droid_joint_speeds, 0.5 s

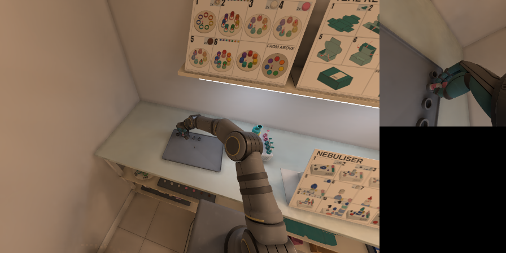R joints -20 63 27 67 -14 19 -37, 534 388 44, 16 -6 -99, 34 94 0, 9, tips 12 26 105, 21 47 106, 6 48 106. Torso joints 584. Base. Head 17 49. Camera 15 183 734, 63 19 -75, 29 -96 0

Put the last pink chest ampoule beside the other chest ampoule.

[0.01, -0.08, 0.01, 0.01, 0.01, 0.06, 0.02, 1.00, 0.002, 0.015, -0.003, -0.002, 0.002, -0.001, -0.002, -0.010, -0.001, 0.000, 0.000, 0.000, 0.000, 0.00, 0.00]
